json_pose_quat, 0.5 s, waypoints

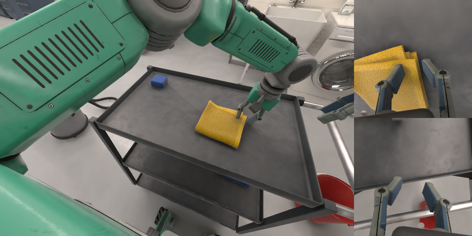R 538 -250 951, 11 33 -94, 94 -34 0, 38. L 536 -62 858, 2 17 -98, -10 -98 -17, 33. Base. Head 23 47. Camera 117 27 1243, 62 27 -74, 39 -92 0
{"right": {"position": [0.538, -0.250, 0.951], "rotation": [0.102, -0.807, -0.564, -0.142], "gripper": 0.038}, "left": {"position": [0.536, -0.062, 0.858], "rotation": [0.087, -0.995, 0.052, -0.004], "gripper": 0.033}, "base": [0.000, 0.000, 0.000], "head": [0.401, 0.829]}

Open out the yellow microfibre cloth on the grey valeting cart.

{"left": {"position": [0.536, -0.061, 0.858], "rotation": [0.087, -0.995, 0.052, -0.005], "gripper": 0.000}}
